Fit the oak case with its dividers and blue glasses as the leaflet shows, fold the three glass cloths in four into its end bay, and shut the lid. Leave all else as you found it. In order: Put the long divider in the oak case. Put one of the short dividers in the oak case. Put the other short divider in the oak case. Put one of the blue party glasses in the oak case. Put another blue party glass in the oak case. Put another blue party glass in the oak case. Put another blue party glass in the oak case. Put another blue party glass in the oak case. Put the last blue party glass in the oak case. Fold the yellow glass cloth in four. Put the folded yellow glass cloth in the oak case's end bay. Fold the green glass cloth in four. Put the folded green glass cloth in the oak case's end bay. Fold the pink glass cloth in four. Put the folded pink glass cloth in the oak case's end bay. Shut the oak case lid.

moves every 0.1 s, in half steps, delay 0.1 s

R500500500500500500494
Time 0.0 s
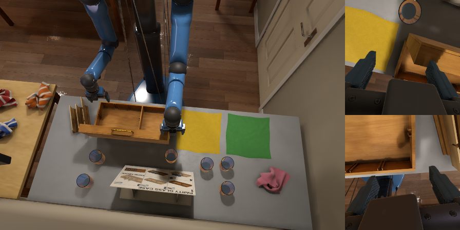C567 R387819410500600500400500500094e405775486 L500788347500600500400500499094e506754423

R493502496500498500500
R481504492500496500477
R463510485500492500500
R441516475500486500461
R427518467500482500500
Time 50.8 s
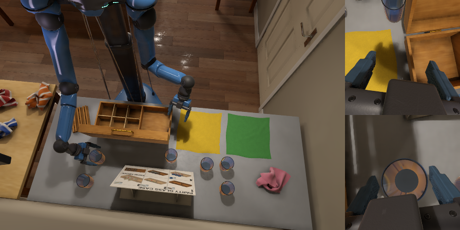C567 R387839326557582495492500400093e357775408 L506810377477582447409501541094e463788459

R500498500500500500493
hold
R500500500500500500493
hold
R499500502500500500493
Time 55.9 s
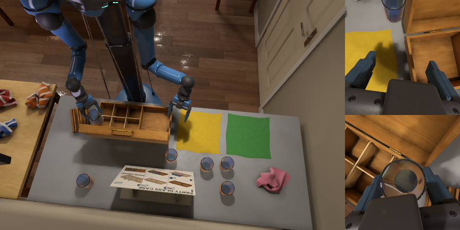C567 R387816380532582453418500443075e353783485 L506810377477582447409501541094e463788459

R515510501
R509512500
R503510499
R500506500
R500502500
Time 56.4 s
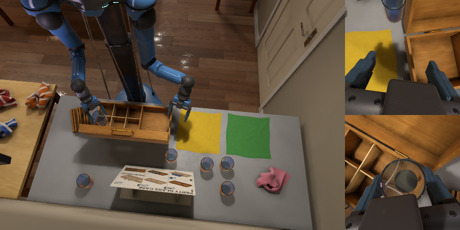C567 R390819380532582453418500443075e352783485 L506810377477582447409501541094e463788459

hold
hold
hold
R500500500
R500504500
R500506500
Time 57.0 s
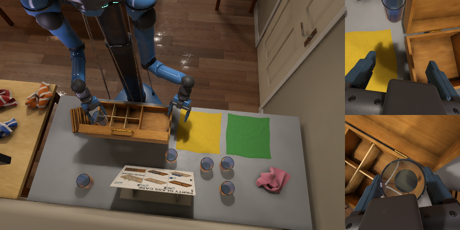C567 R390820380532582452418500443075e352783485 L506810377477582447409501541094e463788459

R501508503
R501510503
R499510502
R500510500
R500510500
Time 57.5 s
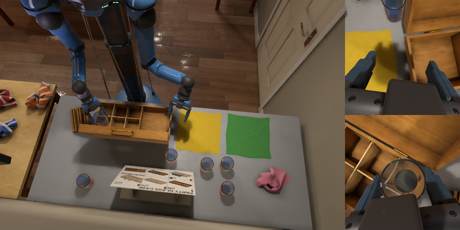C567 R390823380532582453418500443075e351783485 L506810377477582447409501542094e463788459

R500510500
R499510502
R499508502
R500508500
R500510500
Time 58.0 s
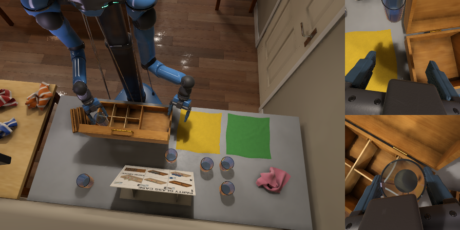C567 R390826380532582453418500443075e351783486 L506810377477582447409501542094e463788459

R500510500
R500510500
R500508500
R500508500
R499510502
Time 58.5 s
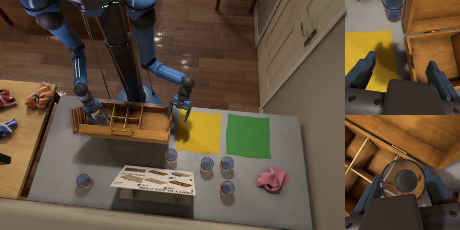C567 R390829380532582453418500443075e351783486 L506810377477582447409501541094e463788459

R499510502
R501510503
R500510500
R500510500
R500508500
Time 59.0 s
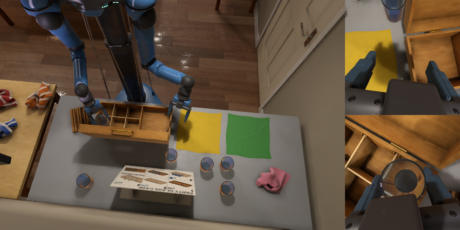C567 R390833380532582453418500443075e351783486 L506810377477582447409501541094e463788459

R500508500
R500510500
R499510502
R499508502
R500508500
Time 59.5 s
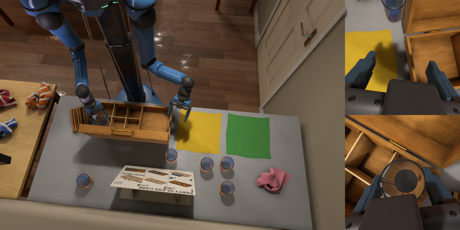C567 R390836380532582453418500443075e351783486 L506810377477582447409501542094e463788459

R500506500
hold
R500498500
hold
hold
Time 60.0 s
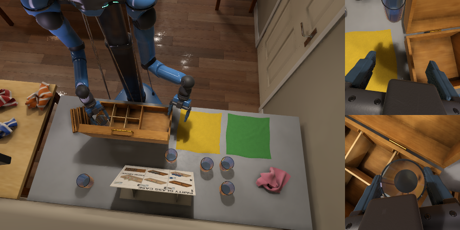C567 R390836380532582452418500443075e351783485 L506810377477582447409501541094e463788459

hold
hold
hold
R499500502500500500514
hold
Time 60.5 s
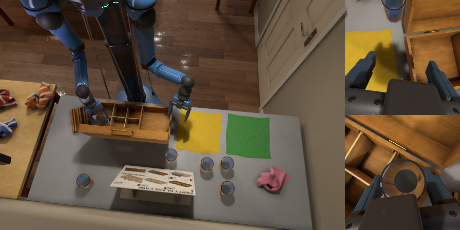C567 R390836380532582453418500443075e351783485 L506810377477582447409501541094e463788459

hold
hold
hold
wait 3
R499496502
R498492504
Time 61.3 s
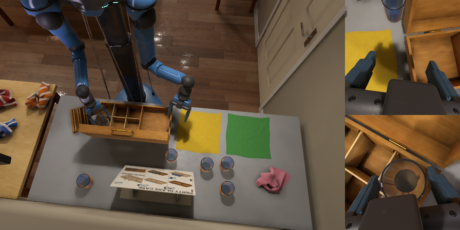C567 R390836380532582453418500443089e351783486 L506810377477582447409501542094e463788459

R497488505
R493482508
R492474511
R490468515
R486464517
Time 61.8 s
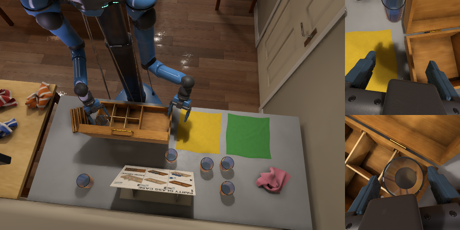C567 R388831383532582453418500443089e351781489 L506810377477582447409501542094e463788459

R482460517502500501503
R471466512
R457474504502500501500
R439482495502500501500
R427490488504500502505
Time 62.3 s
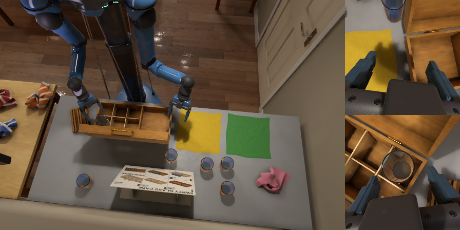C567 R380822386532583454418500443092e359780492 L506810377477582447409501542094e463788459

R422494485505500503500
R422496481504498505500
R433498464503498504500
R445500450504500502500
R454500437504500502500
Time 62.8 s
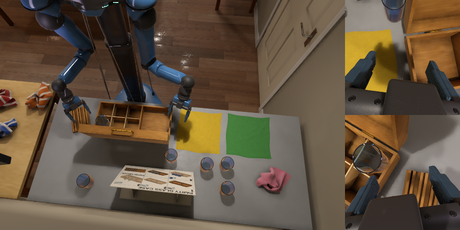C567 R360821379531585457418500442094e367785477 L506810377477582447409501541094e463788459

R459500428503500504500
R463500425503500504500
R465500426
R467498426502502501500
R475498428
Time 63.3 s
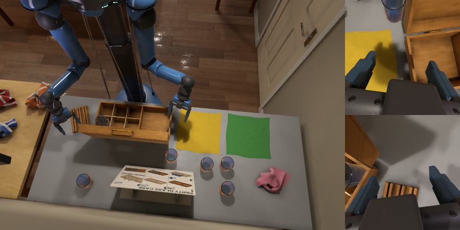C567 R349821360530586459418500442094e359788455 L506810377477582447409501541094e463788459

R494500426501500503500
R511502424
R521500423
R527500421
R528500422
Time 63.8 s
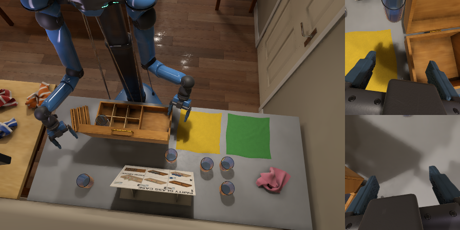C567 R350821339529587460418500442094e354786436 L506810377477582447409501541094e463788459

R527500424
R526500423
R526502423
R527500424
R526502426
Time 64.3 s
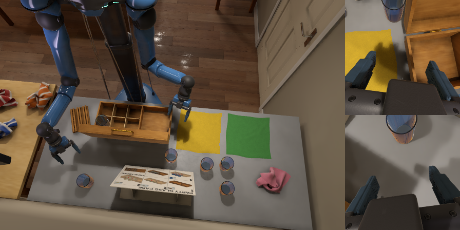C567 R357822317529587460418500442094e353780417 L506810377477582447409501541094e463788459

R528512431
R530522439
R532534449
R529540459
R527540467
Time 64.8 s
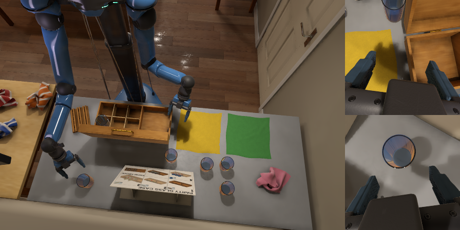C567 R366828300529587460418500442094e355771402 L506810377477582447409501541094e463788459

R524536472
R522530476
R518526480
R513520484
R509516487
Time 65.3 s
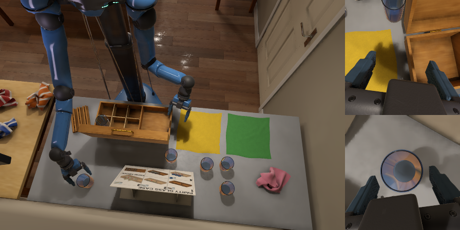C567 R372837292529587459418500442094e357763392 L506810377477582447409501541094e463788459

R507510490
R505504496
R503502499
R500500500
hold
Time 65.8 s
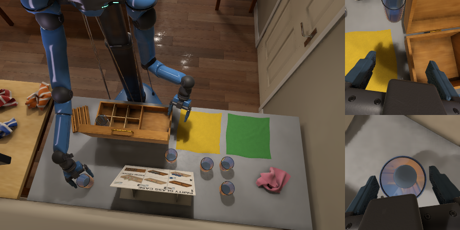C567 R373839291528587459418500442094e358760389 L506810377477582447409501541094e463788459

hold
R500500500500500500493
hold
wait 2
R499498502500500500493
hold
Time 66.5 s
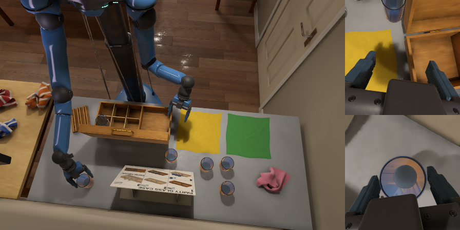C567 R373839290528587459418500442087e358760389 L506810377477582447409501541094e463788459

R500500500500500500493
hold
R500500500500500500493
hold
hold
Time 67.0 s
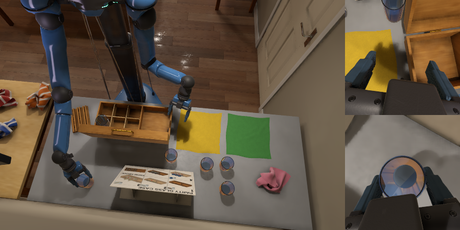C567 R373839291529587459418500442076e358760389 L506810377477582447409501542094e463788459

R500500500500500500504
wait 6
R499498502
R498496504
R497490505
R494484506
R492482511
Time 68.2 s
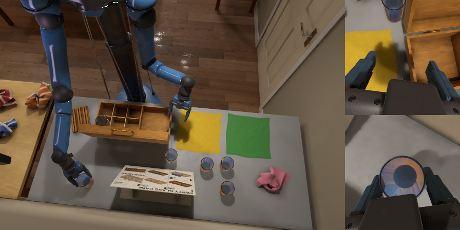C567 R372838291528587459418500442076e357762392 L506810377477582447409501541094e463788459

R491478518
R488480526
R487482529
R483484536
R477486542
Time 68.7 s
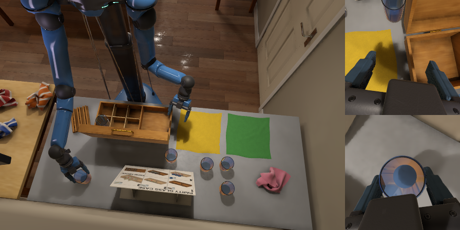C567 R369833298528587459418500443076e356771402 L506810377477582447409501542094e463788459

R475488550
R475486555
R473484558
R470484559
R471484562
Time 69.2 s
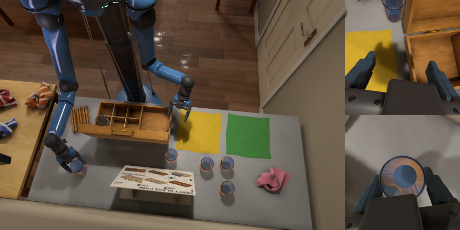C567 R362829312528587459418500443076e354780417 L506810377477582447409501542094e463788459

R470484564
R469484563
R470484561
R473484563
R477486565
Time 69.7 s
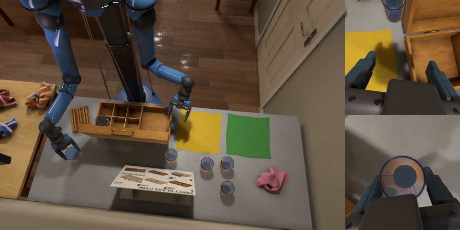C567 R354825330528587459418500442076e354785433 L506810377477582447409501542094e463788459

R485486567
R495484568
R499484570
R499484570
R499484570501500498500
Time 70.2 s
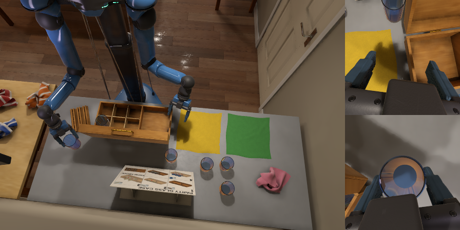C567 R351821348528587459418500443076e357788449 L506810377477582447409501542094e463788459

R500484568
R500486568
R501486569
R511488567
R522492564
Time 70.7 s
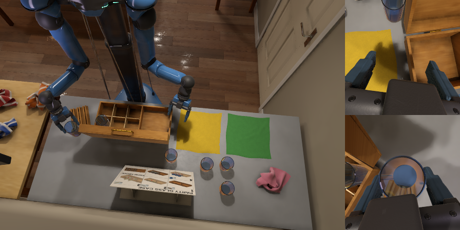C567 R352817367529587459418500443076e363788465 L506810377477582447409501542094e463788459

R531494560
R539496558
R541498559
R541498559
R541496559
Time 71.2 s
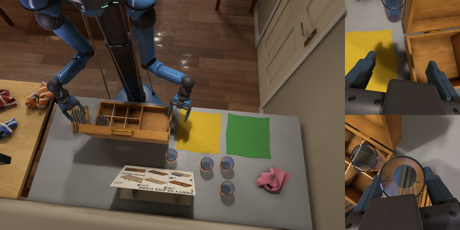C567 R361816384529587459418500443076e367783484 L506810377477582447409501542094e463788459

R542496557
R544498553
R550498547
R554500536
R555502525
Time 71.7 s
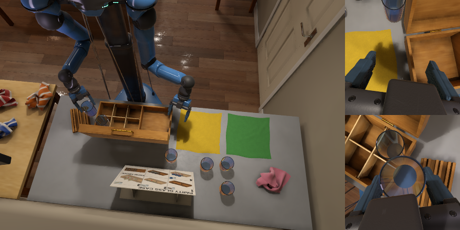C567 R374816398529587459418500443076e359776502 L506810377477582447409501542094e463788459

R554500518
R551500516
R544500515
R536502513
R527506508
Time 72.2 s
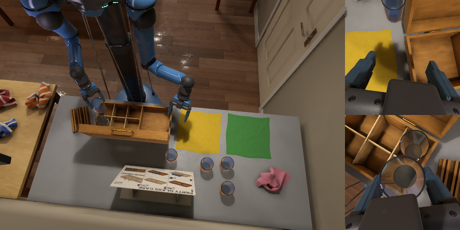C567 R388816402529587459418500443076e339775499 L506810377477582447409501542094e463788459

R520508506
R512510504
R505512503
R504508502
R502504501
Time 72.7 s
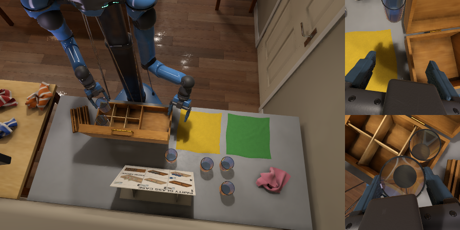C567 R392819404529587459418501443076e336775497 L506810377477582447409501542094e463788459

hold
hold
hold
R499500502
R499502502
R500506500
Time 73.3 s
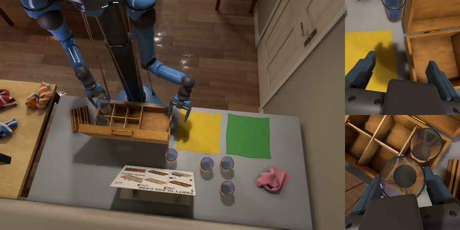C567 R392820404529587459418501443076e335775497 L506810377477582447409501541094e463788459

R500508500
R500508500
R499508502
R499510502
R500510500
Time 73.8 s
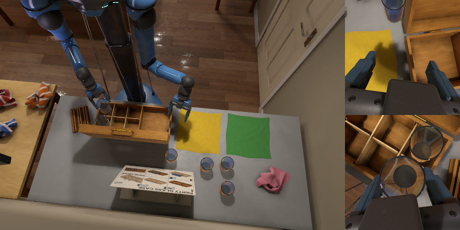C567 R392823404529587459418501442076e335775497 L506810377477582447409501542094e463788459

R500510500
R500510500
R499510502
R499510502
R500510500
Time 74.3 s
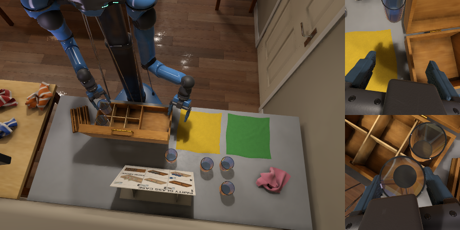C567 R392826404529587459418501443076e335774497 L506810377477582447409501542094e463788459

R500508500
R500508500
R500510500
R500510500
R499508502
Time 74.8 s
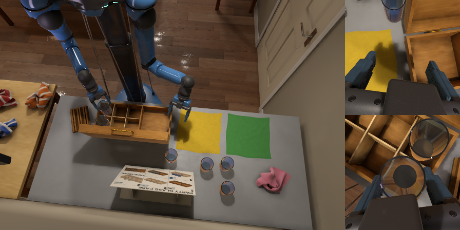C567 R392829404529587460418501443076e336775497 L506810377477582447409501541094e463788459

R499508502
R502510501
R502510501
R500510500
R498510499
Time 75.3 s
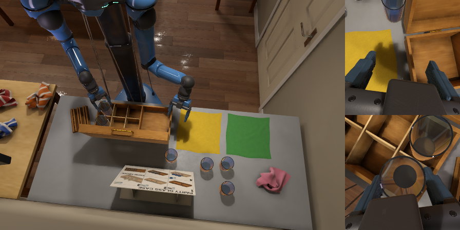C567 R392832404529587459418501442076e335775497 L506810377477582447409501541094e463788459

R500510500499500502500
R499508502
R500508500
R500510500
R500510500
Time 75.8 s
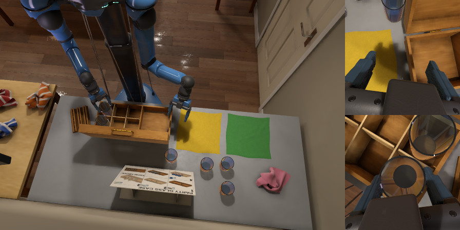C567 R392836404528587459418500442076e335775496 L506810377477582447409501541094e463788459

R500506500
R500502500
hold
hold
R500504500500500500514
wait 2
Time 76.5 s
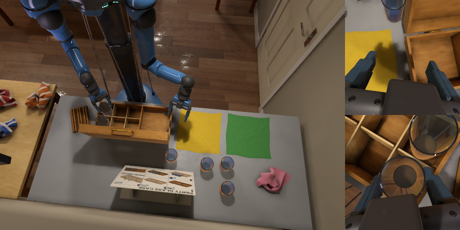C567 R392836404529586459418500442076e335775497 L506810377477582447409501542094e463788459

hold
hold
hold
R497486505
R493470510
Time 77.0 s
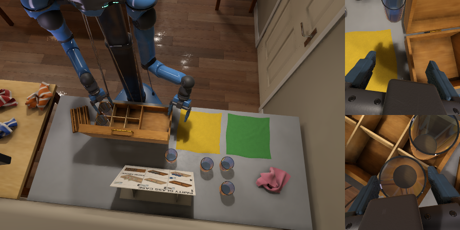C567 R392836404529587459418500442090e335775497 L506810377477582447409501541094e463788459

R487450516
R481434519500502500500
R473432508500510500500
R464440494500520500504
R458446482500526500500
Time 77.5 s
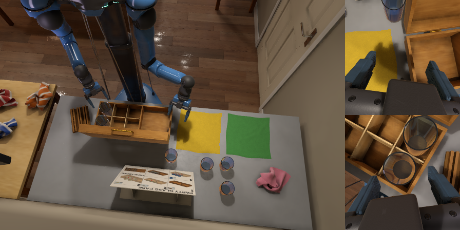C567 R385820406526587457414500449090e336771504 L506810377477582447409501542094e463788459

R456450476500528500500
R466462479500524500500
R476476485500516500500
R488488493
hold
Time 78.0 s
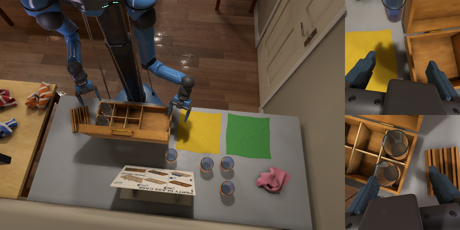C567 R377811402518586453406500465094e344772506 L506810377477582447409501541094e463788459

hold
R500500500
B500504499
B500511498
B500518497
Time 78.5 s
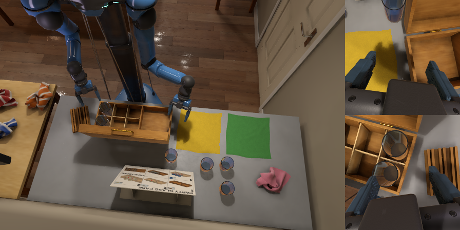C567 R377811402518586453406501465094e345772506 L507810377477582447409501542094e464788459

B500525496
B500532494
B501538493
B501543492
B500547492
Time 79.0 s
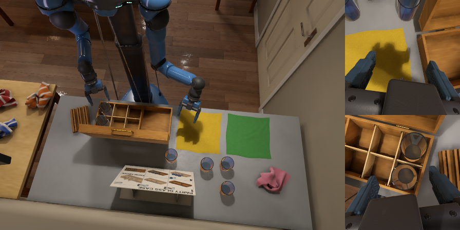C567 R395811403517586453405500467094e365772507 L524810375475582448410501544094e483788457

B500550491
B501553490
B501554490
B501555490
B501554490
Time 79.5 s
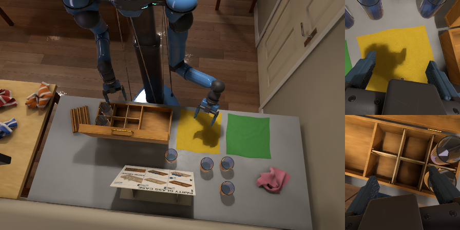C567 R422811403515586452404500471094e396772508 L549810370473582449412501547094e512788454

B501551491
B500548492
B500545492
B500540492
B500534494
